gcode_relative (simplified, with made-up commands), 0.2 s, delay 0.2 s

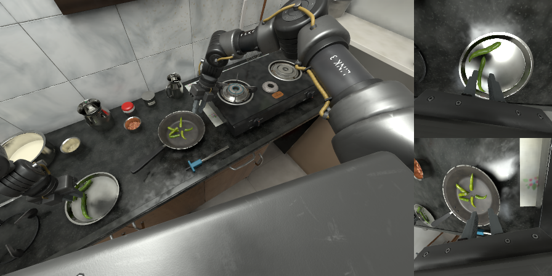R 602 -125 127, -12 36 -92, 22 -90 -38, 23. L 385 405 66, 0 0 -100, 9 -100 0, 23. Base. Head -17 58. Camera 117 -21 681, 51 -15 -85, -29 -96 0

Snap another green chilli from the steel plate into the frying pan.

T2 G91 G1 X-0.6 Y1.7 Z-18.4 A0.0 B0.0 C1.0 S23.3
